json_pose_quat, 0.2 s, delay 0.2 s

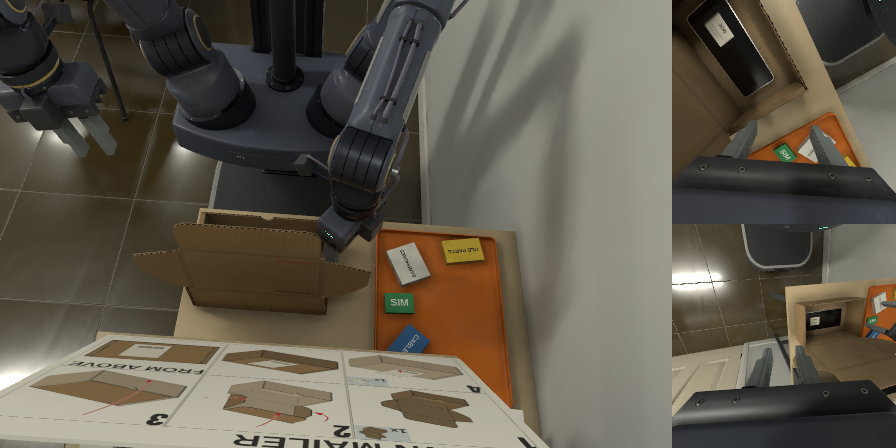R 451 -203 284, 5 23 -97, -1 97 23, 31. L 479 154 109, 0 0 -100, -80 59 0, 72. Base. Camera 896 111 890, -50 3 -87, -5 100 6
{"right": {"position": [0.451, -0.203, 0.284], "rotation": [0.025, 0.000, 0.993, 0.114], "gripper": 0.031}, "left": {"position": [0.479, 0.154, 0.109], "rotation": [0.001, 0.450, -0.893, 0.001], "gripper": 0.072}, "base": [0.000, 0.000, 0.000]}

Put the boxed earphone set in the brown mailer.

{"left": {"position": [0.469, 0.223, 0.093], "rotation": [0.000, 0.310, -0.951, 0.001]}}
